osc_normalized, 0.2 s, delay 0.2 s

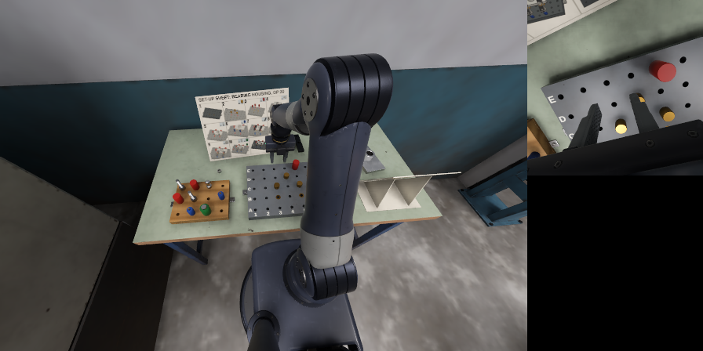R 495 43 116, 0 -1 -100, -1 -100 1, 43. Base. Head -5 55. Camera 13 148 695, 57 -5 -82, -8 -100 0

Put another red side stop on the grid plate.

[-0.044, 0.291, 0.008, 0.000, 0.000, 0.000, 0.22, 0.000, 0.000, 0.000, 0.000, 0.000]
